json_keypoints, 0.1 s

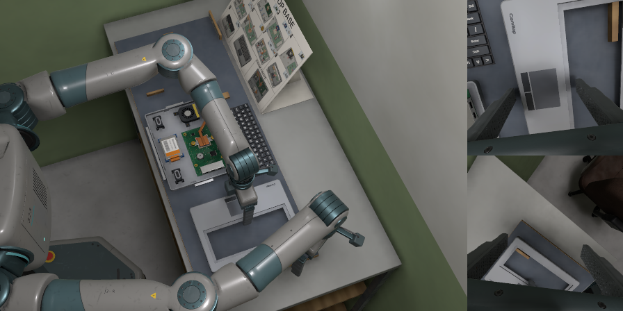R 797 -154 1069, 0 0 -100, -71 -70 0, 128. L 642 71 889, -1 0 -100, 24 -97 0, 105. Base. Camera 525 -632 2510, 6 47 -88, 99 -11 1
{"right": {"points": [796.7, -153.6, 1188.5, 849.7, -101.9, 1068.6, 743.9, -205.4, 1068.5]}, "left": {"points": [642.6, 70.5, 1009.2, 656.9, 10.0, 889.0, 627.1, 131.6, 889.4]}, "base": [0.0, 0.0, 0.000]}

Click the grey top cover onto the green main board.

{"right": {"points": [797.0, -153.6, 1189.1, 850.0, -101.9, 1069.1, 744.2, -205.4, 1069.0]}, "left": {"points": [643.2, 70.6, 1000.1, 657.2, 10.2, 879.8, 627.3, 131.8, 880.4]}, "base": [0.0, 0.1, 0.000]}
